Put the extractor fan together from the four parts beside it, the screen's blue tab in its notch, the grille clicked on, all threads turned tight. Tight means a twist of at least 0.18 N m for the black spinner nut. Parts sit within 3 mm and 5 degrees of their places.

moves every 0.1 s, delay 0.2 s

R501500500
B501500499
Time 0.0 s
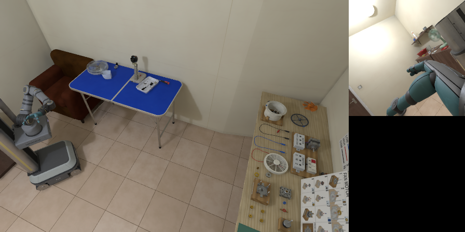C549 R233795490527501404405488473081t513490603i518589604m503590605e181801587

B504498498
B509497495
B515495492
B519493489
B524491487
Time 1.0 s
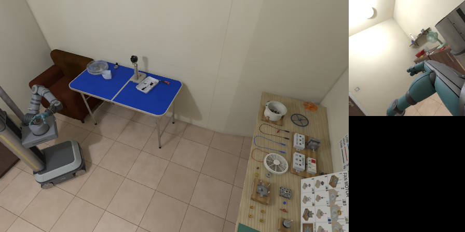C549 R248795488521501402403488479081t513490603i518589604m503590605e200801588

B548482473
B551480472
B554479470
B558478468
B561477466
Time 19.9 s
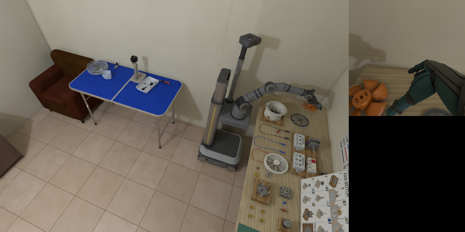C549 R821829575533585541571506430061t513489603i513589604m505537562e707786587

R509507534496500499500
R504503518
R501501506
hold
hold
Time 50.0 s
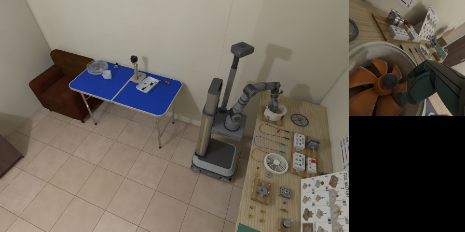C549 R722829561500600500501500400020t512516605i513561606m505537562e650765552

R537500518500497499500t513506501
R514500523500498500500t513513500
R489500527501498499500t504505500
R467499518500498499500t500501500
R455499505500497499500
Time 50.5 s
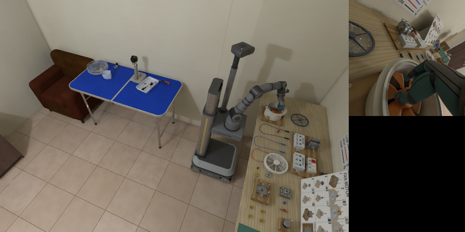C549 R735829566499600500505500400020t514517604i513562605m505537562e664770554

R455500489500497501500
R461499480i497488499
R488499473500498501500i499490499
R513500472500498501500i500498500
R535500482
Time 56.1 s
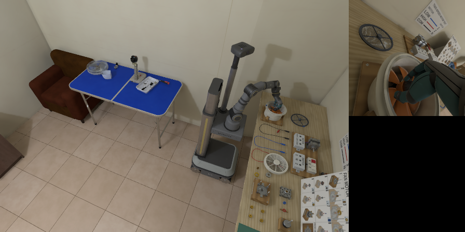C549 R729829571500600500543500410020t514518605i514563606m505537562e650765553

R499499471500498500500i499490499
R522500479i500498500
R538500496500498500500
R544500512500498500500i500501500
R536500526500497500500
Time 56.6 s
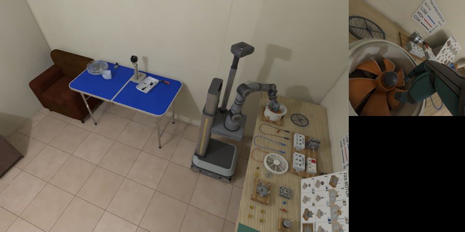C549 R722829559500600500546500411019t513517605i512561605m505537562e638763551

R525500534500497499500t514505501
R502501528500498500500t516513501
R478499519501497499500t504505500
R461499500t500501500
R457499484500497500500t498499500
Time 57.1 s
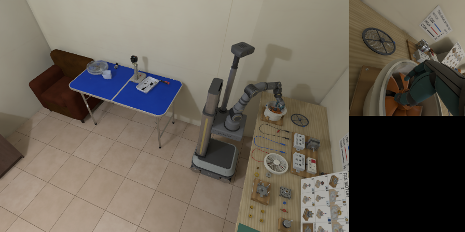C549 R735829569499600500550500413021t513516605i513562605m505537562e652766553

R465500469500498501500
R475500464500498501500i496487499
R502499471i499490499
R524500481500498501500i500498500
R539500499500498501500
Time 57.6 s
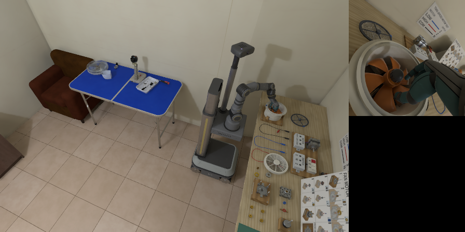C549 R720829563500600500554500416021t513517605i513564605m505537562e635763551

R542500516500497500500
R533500530
R521500537500497499500t514506501
R499502529500498499500t517512501
R476500517500497499500t505505500
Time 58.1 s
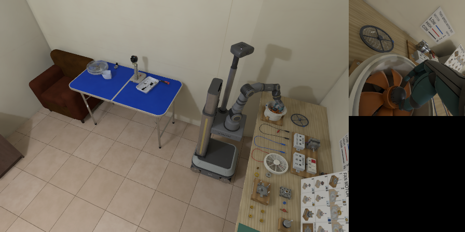C549 R732828563499600500557500418030t500507603i513562605m505537562e646764551

R461499497t500501500
R459499480500498500500
R468500465500498501500t498499500
R478500460i496488499
R504500471500498500500i499490499
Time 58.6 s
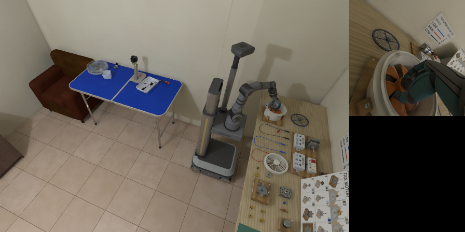C549 R726829569501600500561499420025t514517605i517573606m505537562e640764552

R526500484500498501500i500498500
R538500503500498501500
R540500520500498500500
R530500533500497499500
R518501539500497499500t514505501
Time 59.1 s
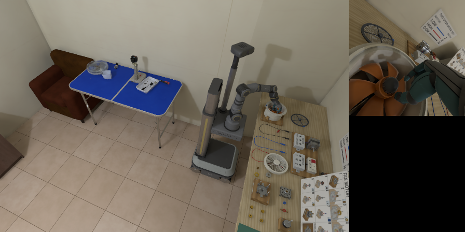C549 R727829559499600500563500422021t511516604i513562605m505537562e637763551

R496502529500498499500t517512501
R475500514500498500500t505505500
R462498493501497499500t500501500
R461499476t498499500
R471500463500498501500t498499500
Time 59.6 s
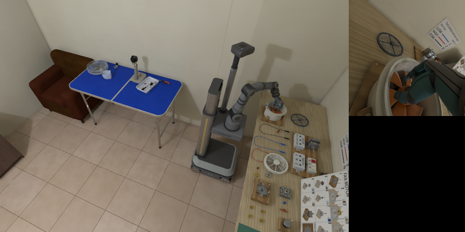C549 R731829571500600500566500425019t515518604i513562605m505537562e645764552

R481501458500499502500i495489499
R506499471500498501500i498488499
R527500486500498501500i500497499
R538500506500498500500i500500499
R539500523500498500500i500501500
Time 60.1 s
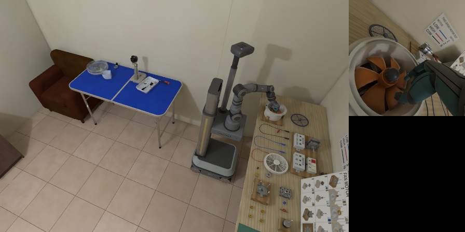C549 R721829559500600500569500428020t513517604i513562605m505537562e630764550

R527500535500497499500
R516501540t513505501i500501501
R507502529500499499500t518512501
Rt506505500
Rt500501500
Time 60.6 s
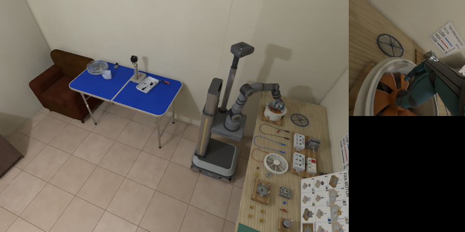C549 R734829568499600500572500430024t509513604i513562605m505537562e644764551

hold
hold
R486500499500499500500
R472500497500498500500
R462499486500497500500
R463499472500497500500
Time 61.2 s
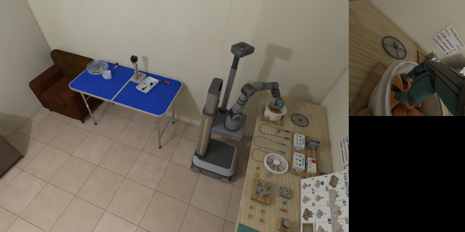C549 R733829572500600500572500431020t513517604i513562606m505537562e645764552

R475500460500498501500
R486500456500499501500i495488499
R510500472i498488499
R529501489499498501500i499497499
R537500510499498501500
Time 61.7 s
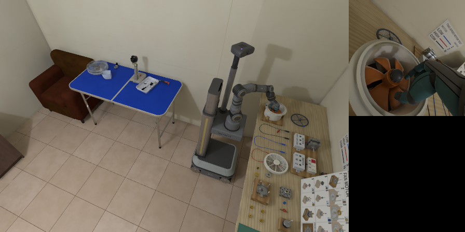C549 R721829561501600500575500434021t513517604i513564606m505537562e627764550

R536500527500497500500i500501500
R523500538
R510501542501497499500t513505501
R491502528t518511501
R473500509500498499500t505505500
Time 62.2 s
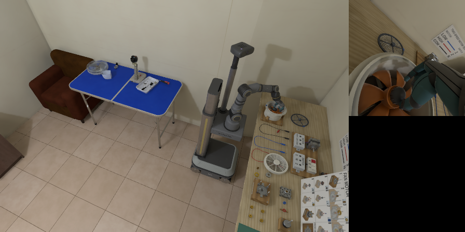C549 R732828564499600500578500437029t499507603i512561605m505537562e640763551

R463499486500498500500t500501500
R465499469500497500500
R478500458500498501500
R489501454500499501500i495489499
R512500473500498500500i498488499
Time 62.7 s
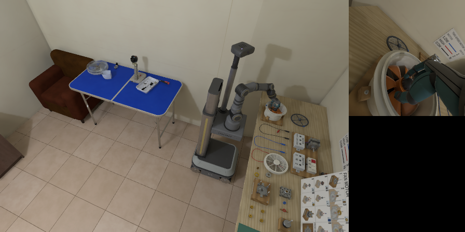C549 R725829569501600500581499441025t514517604i517572606m505537562e631763550

R530500491i500497500
R536500513500498501500i501500500
R533500530500498500500i500501500
R519500540500497500500i500501500
R506501541500497499500t513504501
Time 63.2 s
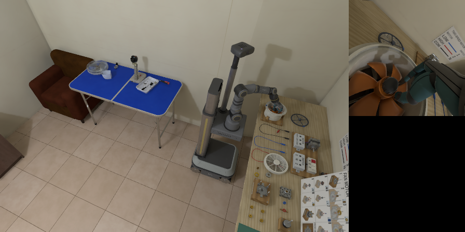C549 R729829559500600500582500443020t511516604i513561605m505537562e633763550

R492502518t523507503
R481501486t510505500
R481499476t501501500
hold
hold
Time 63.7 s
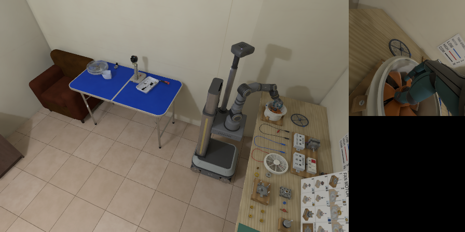C549 R730829568500600499584500446020t515517604i513562605m505537562e636763551

hold
hold
R500500499t499504500i500496500
R500501498500501500500
Rt499504500i500495500
R500501498500502500500t500501500i500499500
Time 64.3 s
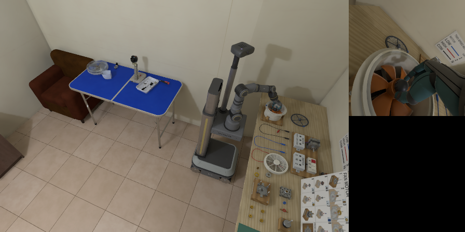C549 R727829565500600500584500446018t513518604i513561605m505537562e632763550

R500501499500503500500t501516496i502484496m500500499
R500500499500505500500t503532487i505469486m500500497
R500500499501508500500t505541478i507460477
R500500499501512500500t506540479i507461478m500500497
R500500499500516500500t506540478i507461477m500500497
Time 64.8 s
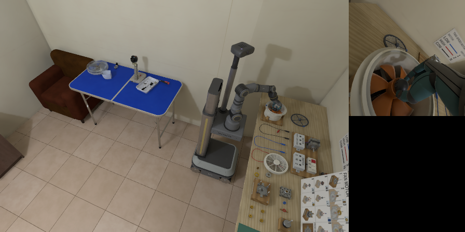C549 R727830564500600499581500442014t512521604i513558605m505537561e633763550

R500499499500520500500
R500500498500522500500t508540478m500500497
R500500498500523500500
R500500498500524501500
R499500498500523501500t512540478m500500498
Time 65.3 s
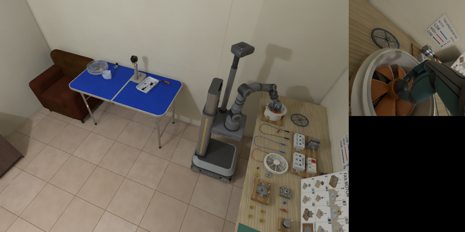C549 R727830565500600500563500423013t508522604i514558605m505537556e638763551

R499499498500518500500
R499499498500513500500
R499499498500510500500t514540478i506461478m500501498
R499500498500509501500
R499500498500509500500
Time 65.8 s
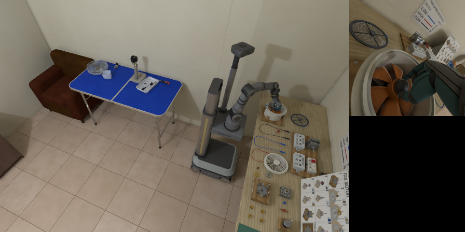C549 R728830565500600500540500408013t507522604i515558605m505537554e646764552

R499500498500508500500t515541477
R499499498500508500500
R499499498500508501500
R499500498500509501500
R499500498500509500500
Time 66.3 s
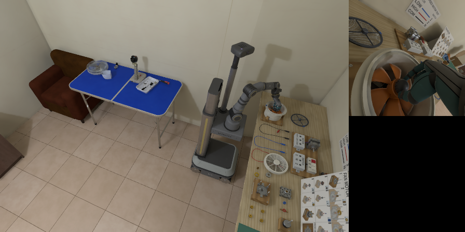C549 R727830565500600500529500404013t508522604i515558605m505538553e650765552

R500499499500500500500t515541476
hold
hold
Rt516541476
hold
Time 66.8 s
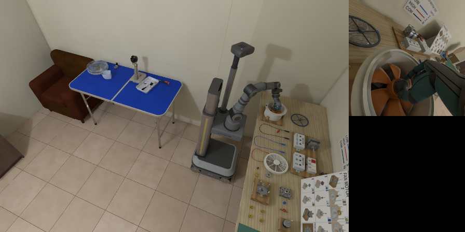C549 R727830565500600499526500403013t509522604i514558605m505538553e651765553

Rt515540478i506462479
Rt508521493i501480493
Rt499500500i500500501
R500499499t499499500i500501500
Rt501499500i501502500
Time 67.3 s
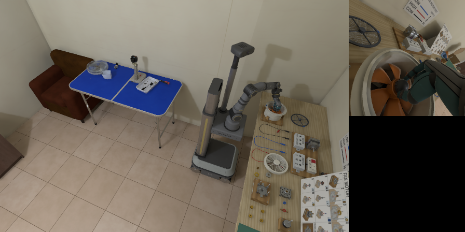C549 R728829565500600500526500404015t509521604i513558605m505538553e651765553

Rt501499500i500502500
R500499499t501498500i500503500
R500497499t503489500i500510500m500499504
R501494499t503490500i499509500m500500505
R504488498t503494500i499505500m500500505
R508481497501499500500t502499500i499499500m500500505
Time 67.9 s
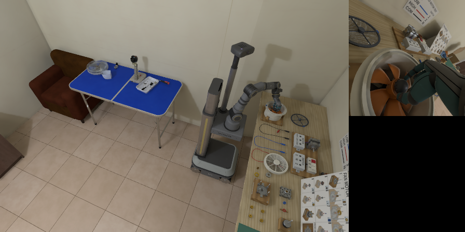C549 R727829565500600499526500403022t509516604i514564605m505538553e651765553

R515475494503495500500m500499504
R524471492505490500500m500499504
R534471489508484500500
R542475487510478500500
R548482485512473499500
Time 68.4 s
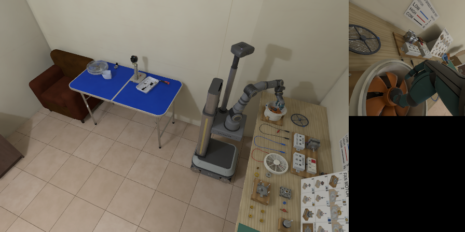C549 R732821563500600502531502405029t512511604i513568606m505537561e651765552

R553488483513470497500
R556497483513469495500
R558505482512470494500
R557514483511470493500
R555521483510470492500
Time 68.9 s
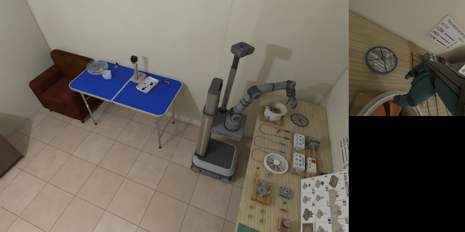C549 R753813558497598519565517426029t512511604i513568606m505537562e659768549

R551527485509470491500
R545532487508470490500
R538533489507470490500
R531532491506470489500
R523528493505472490500
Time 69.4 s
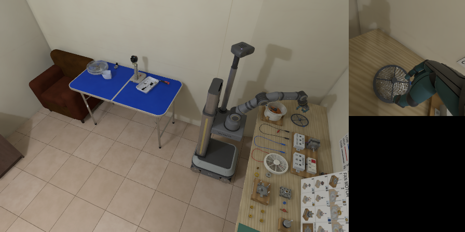C549 R776822552495595531592516465029t512511604i513568606m505537562e675777539

R517524496504475490500
R511518497503481492500
R507512498502487494500
R504507499501492497500
hold
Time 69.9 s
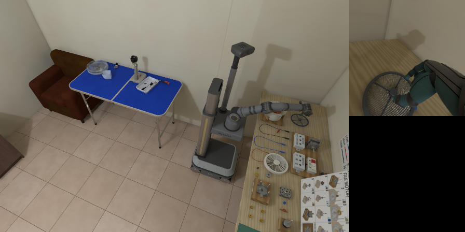C549 R787834550495593535600504505029t512511604i513568606m505537562e684790529

R500501500
hold
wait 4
R499499500
hold
hold
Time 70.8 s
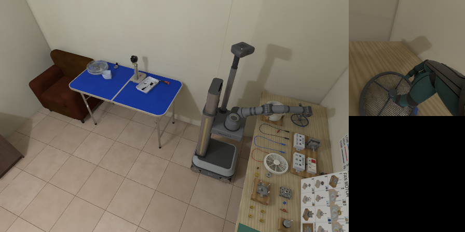C549 R788836550495593536599501512029t512511604i513568606m505537562e686792527

hold
R500505501t501503500i500497500
R500511502500500499500t501505500i500495500
R500519504t501502500i500498500
R500523504t501511499i501489498m500500499
R500525505t500501500i500498500m500500501
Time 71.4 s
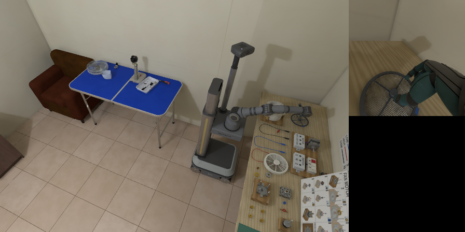C549 R787837550495593536599501512026t513513604i513565606m505537562e686792527

R500523504501500499500t500510499i501489498m500500499
R500518502t499498501i499504501m500500501
R500513501
hold
hold
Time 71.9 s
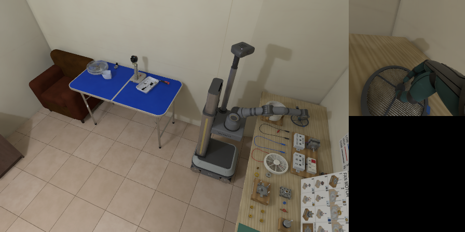C549 R788847552496593536599499512013t513520604i514556605m505537562e686794526

hold
Rt500505500i500496500
Rt500507500i500493500
hold
Rt500506500i500493500
Rt500505500i500493500
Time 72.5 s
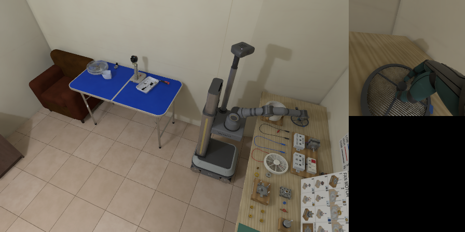C549 R788849552496593536599499512015t513520605i513560606m505537563e686794525

Rt500502499i500497499
Rt500506498i501493498m500500499
Rt501511496i502489496m500500497
Rt501510497i502491497
R499496499m500500497
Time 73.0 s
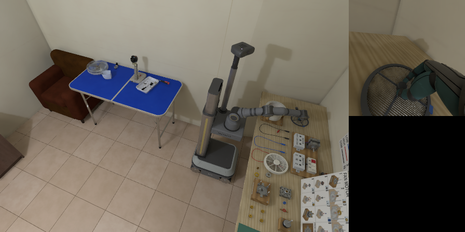C549 R788849552496593536599499512010t513523605i513554606m505537563e686794525

R499492499i501492498m500500497
R499486499500502500500
R498481500500505500500
R495474501500510500500m500500497
R492467502500515500500
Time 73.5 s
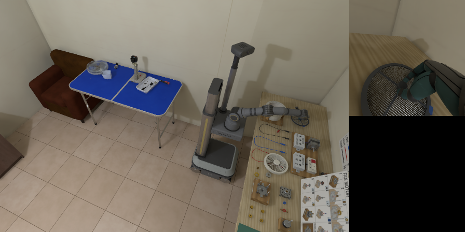C549 R788847552497593537599499511008t513525604i513554605m506537558e686793526

R487461503500521500500
R482459504500526501500m500500498
R477458504500529500500
R473459505500531500500
R469462506499532500500t501510498i502490497m500501498
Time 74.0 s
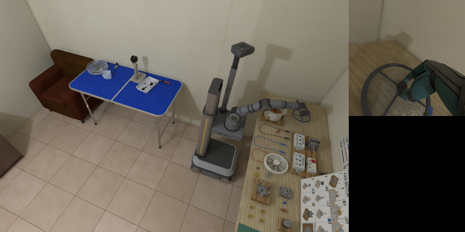C549 R784833553505593536599500487008t513525604i513554605m506537555e677781533

R466465507500533500500t501511497i502488496
R463469507500533500500t501512497i502487496
R460473508500533500500
R458477509500532501500
R456481510500532501500
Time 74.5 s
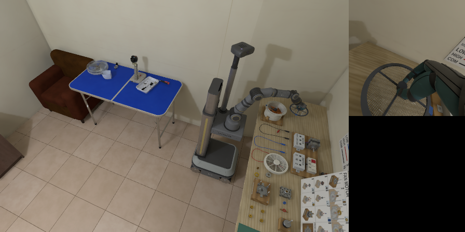C549 R771817556522593530582500442009t513525604i513554605m506538552e660768547

R455486510499533501500
R454491510499533501500
R454497511499533501500
R454502511499533501500
R456507510499533501500
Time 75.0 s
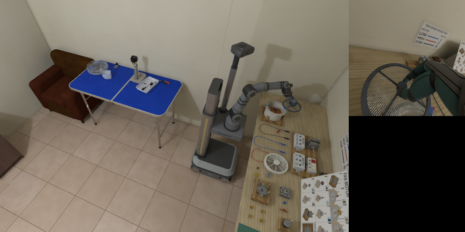C549 R752809560533593516544500410009t513525605i513554605m506538552e647764551

R460510510500532501500
R466513509500531501500
R472515507500529501500
R480516505500525501500
R486514504500520501500
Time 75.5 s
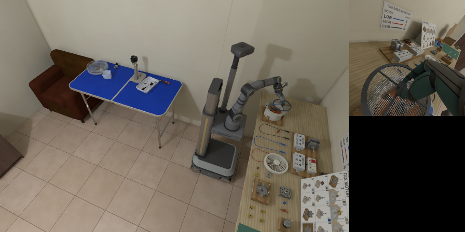C549 R733811563537593499497500400009t513525605i513554605m506538552e645764553

R491511503500514501500
R495508501500509501500
R498505500500505501500
hold
hold
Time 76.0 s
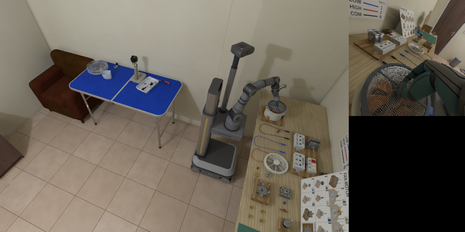C549 R727817565535593488469500405009t513525605i513554605m506538552e650765555

hold
hold
hold
hold
R501500498
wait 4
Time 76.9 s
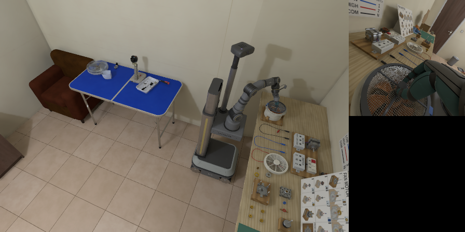C549 R727818565534593487467499406009t513525605i513554605m506538552e651766555

R500500499500499500500
R500501499500498500500
R500501499500496500500
R500501499501496500500
R500502499501497500500
R500504499
R500505499500499500500
